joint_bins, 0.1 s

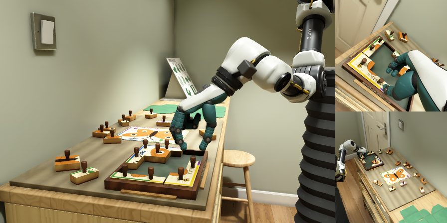R joints 32 -10 71 -39 -77 55, 597 -225 87, 7 1 -100, 64 -77 4, 26, tips 15 26 124, 24 67 126, 6 68 125, -10 40 66, -21 39 59. Torso joints 436. Base. Camera 1085 153 277, -72 -67 -19, -68 73 1

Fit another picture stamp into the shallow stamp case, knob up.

119 137 146 150 130 98 70 128 128 128 128 128 128 128 128 128 128 128 128 128 128 128 128 128 128 128
